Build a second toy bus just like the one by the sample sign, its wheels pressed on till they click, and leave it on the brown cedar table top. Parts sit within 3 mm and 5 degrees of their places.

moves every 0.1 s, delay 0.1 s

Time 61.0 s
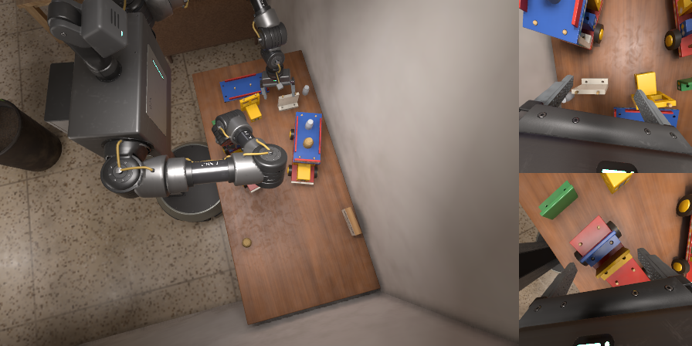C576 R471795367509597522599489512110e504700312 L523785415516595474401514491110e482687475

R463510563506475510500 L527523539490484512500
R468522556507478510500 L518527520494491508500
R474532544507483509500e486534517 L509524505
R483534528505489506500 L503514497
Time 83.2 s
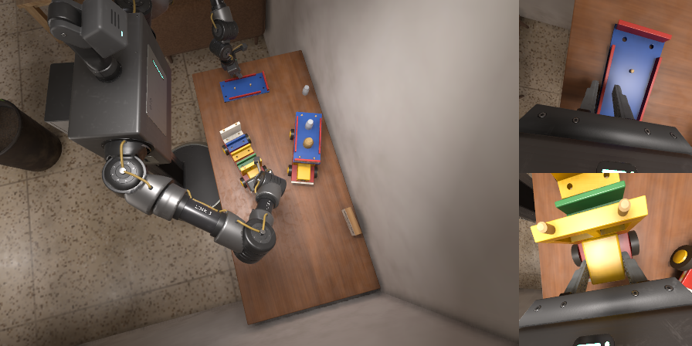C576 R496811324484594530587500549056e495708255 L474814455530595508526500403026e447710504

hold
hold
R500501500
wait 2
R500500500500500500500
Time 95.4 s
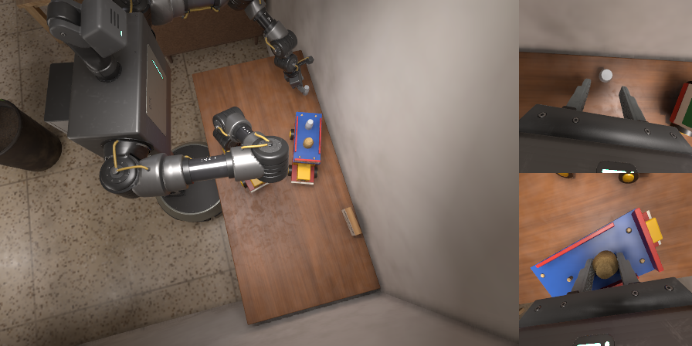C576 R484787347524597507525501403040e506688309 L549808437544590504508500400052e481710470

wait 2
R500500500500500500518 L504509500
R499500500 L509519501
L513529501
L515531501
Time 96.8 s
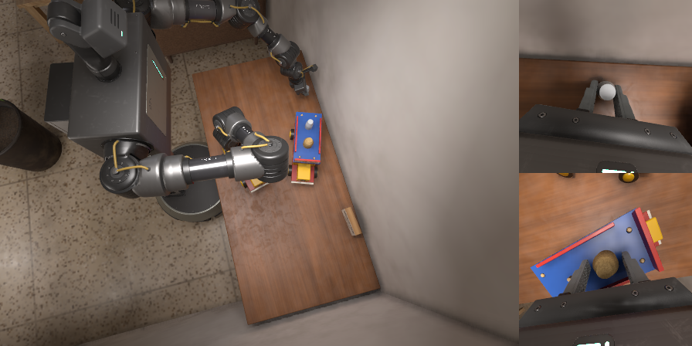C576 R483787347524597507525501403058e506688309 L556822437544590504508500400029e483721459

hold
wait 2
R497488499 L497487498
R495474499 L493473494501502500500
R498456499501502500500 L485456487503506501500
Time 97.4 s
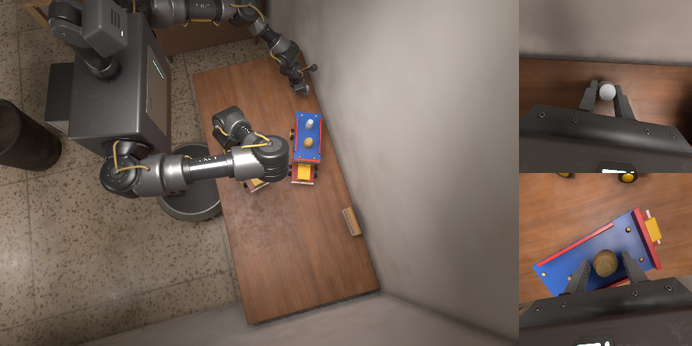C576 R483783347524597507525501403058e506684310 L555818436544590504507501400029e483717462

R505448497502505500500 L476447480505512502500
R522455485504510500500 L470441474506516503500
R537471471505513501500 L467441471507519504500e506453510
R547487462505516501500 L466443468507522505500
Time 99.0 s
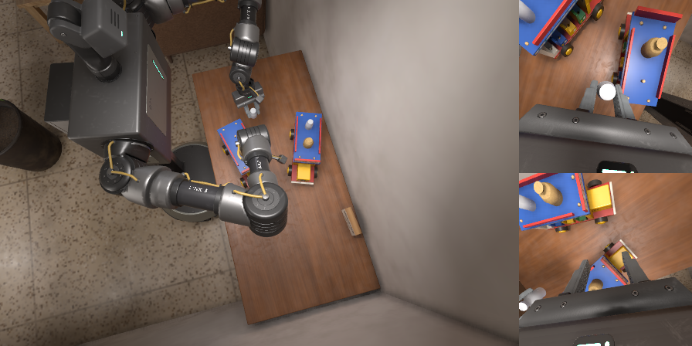C576 R507765330525596509497510401058e503668272 L484771373514593465405502469029e492686455

L453521457492519500500e505538475
L468527471494512500500e500539484
L483527485496506500500e497532495
L495518497e496520503
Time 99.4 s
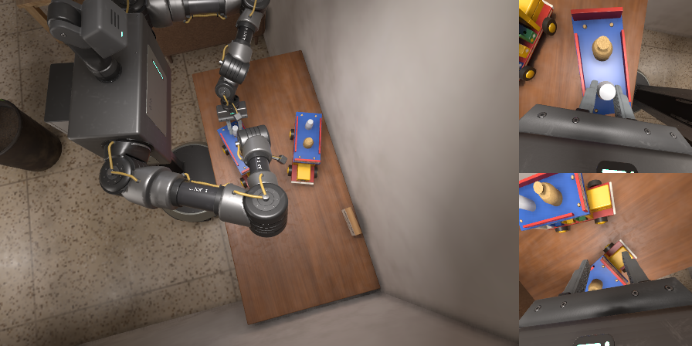C576 R507766329525596509497510401058e503668272 L474780363508590457401501483029e493700448

Le497509502
hold
L500500500
hold
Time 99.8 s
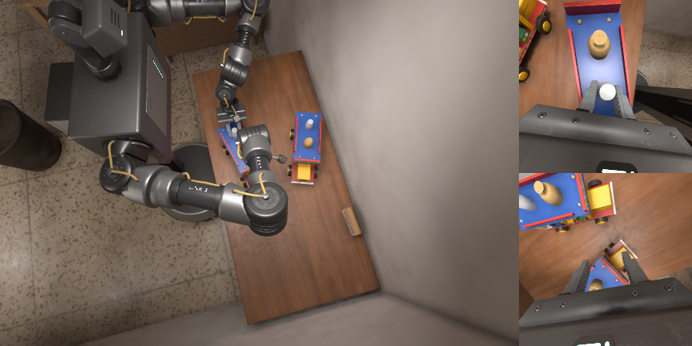C576 R507766330525596509497510401058e503668272 L473782363508590456401501483029e492702449

hold
hold
L499500500501500500500
L499501500
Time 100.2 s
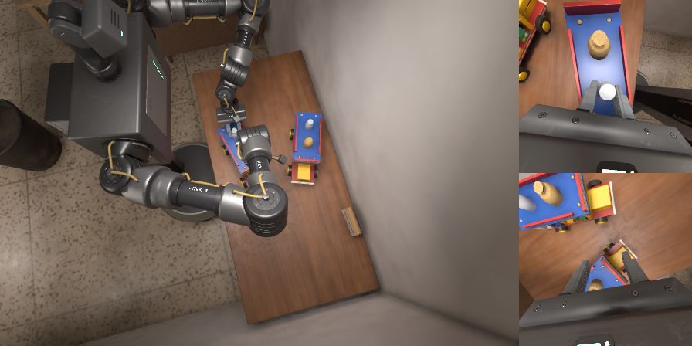C576 R507766330525596509497510401058e503668272 L473782363508590457401500483029e492702448

L499503500501500501500
L500504500
L500504500
L500504500
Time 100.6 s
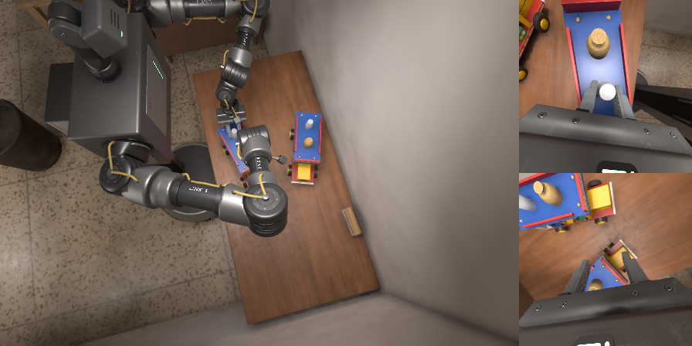C576 R507766329525596509497510401058e503668272 L473783363507590458401500483029e492703448

L500505500
L500506500
L499506500
L499506500
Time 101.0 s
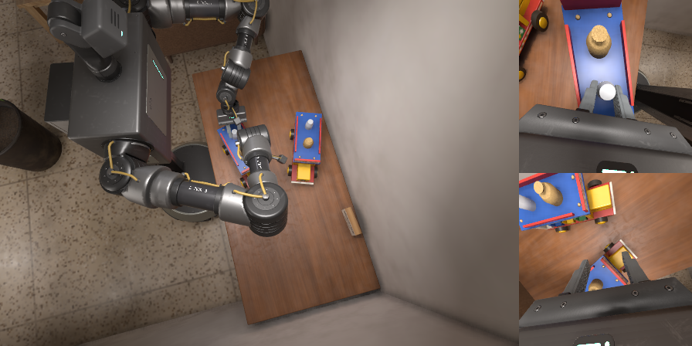C576 R507766329525596509497510401058e503668272 L473785363507590458401500483029e491705448

L500504500
hold
L500500500
hold
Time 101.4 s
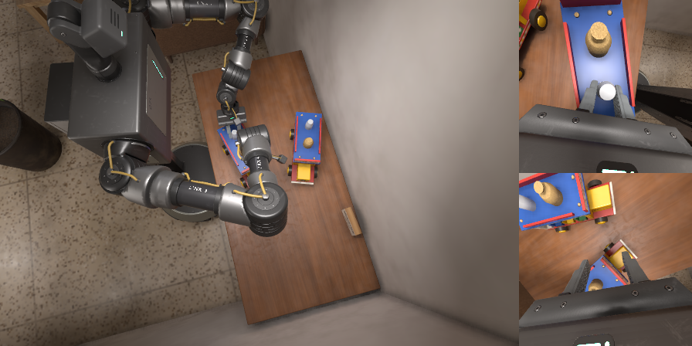C576 R507765330525596509497510401058e503668272 L473786363507590457401500483029e491706449

hold
hold
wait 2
R503489501500500500522 L500500500500500500517
R506476502
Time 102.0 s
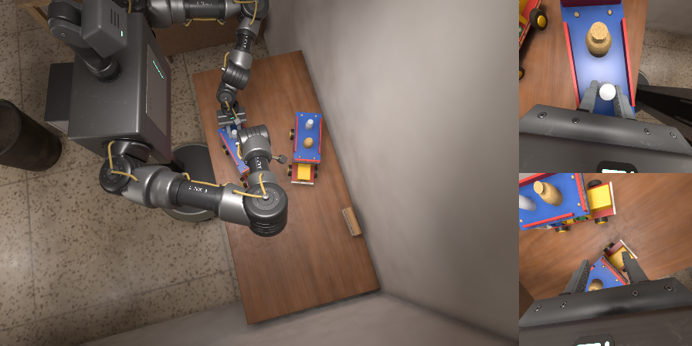C576 R507765330525596509497510401058e503668272 L473786363507590457401500483029e491706448

R511460504 L500499501
R513450506500500499500 L499497502
R514445506 L499486507
R513448505500500500500e485461497 L499472512501499499500
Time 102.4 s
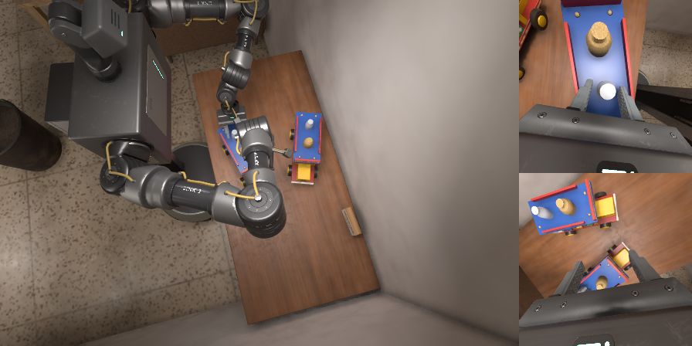C576 R512747331526596509497510401080e499655271 L473784364507590457401500483046e491704449

R511458504 L505455520503497499500
R508469503500500501500 L513445526505493498534
R504483502 L529449537506487498500
L541462546506483497500e488448533
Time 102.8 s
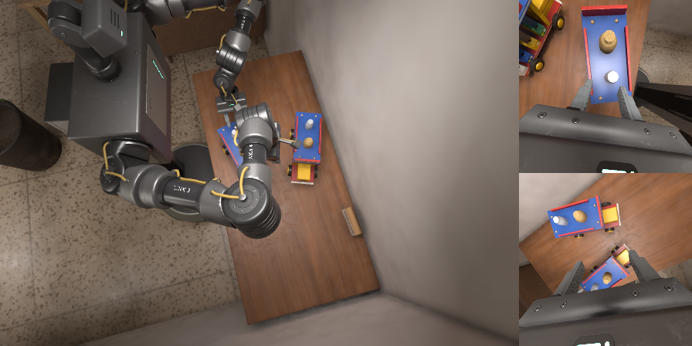C576 R515734333525596509497510401080e495645270 L478766374513592463403503475057e492683454

L548474551501482499500e476470556
L547481550496485501500e468488565
R500500501 L539487542494490502500
L530491530494494501500
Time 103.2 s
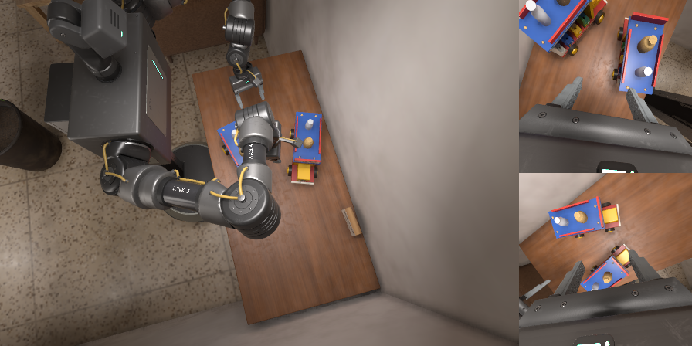C576 R515734333525596509497510401080e495645270 L495758392519591464410502456080e481676475

L516496515
hold
hold
hold
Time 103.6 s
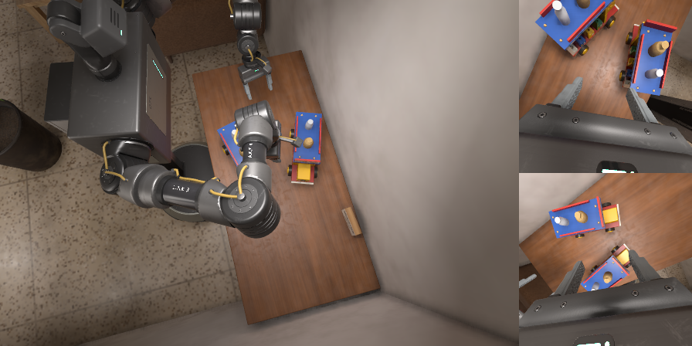C576 R515734332525596509497510401080e495645270 L499757396520590462411500454080e478677481

hold
hold
hold
hold
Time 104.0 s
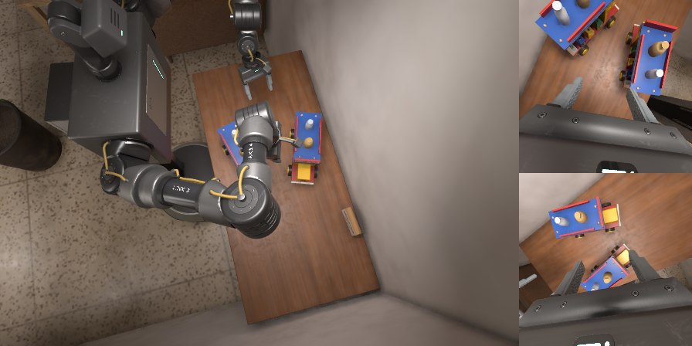C576 R515734333525596509497510401080e495645270 L499757396520590462411500454080e478677481

hold
hold
hold
hold
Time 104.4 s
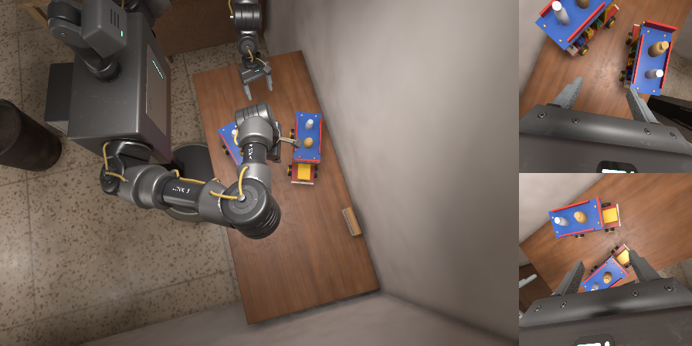C576 R515734333525596509497510401080e495645270 L499757396520590462411500454080e478677481

hold
R500500500
hold
hold
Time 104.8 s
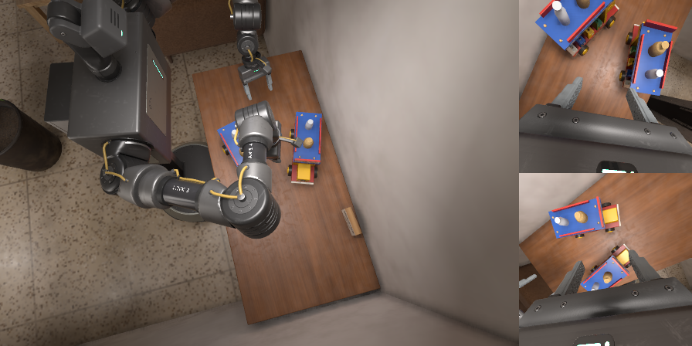C576 R515734333525596509497510401080e495645270 L499757396520590462411500454080e478677481

hold
hold
hold
hold
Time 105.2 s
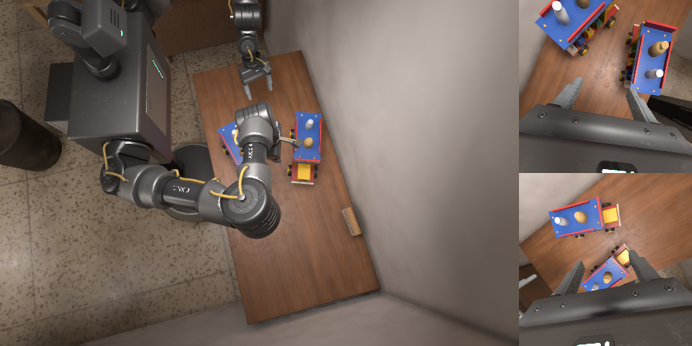C576 R515734333525596509497510401080e495645270 L499757396520590462411500454080e478677481

done
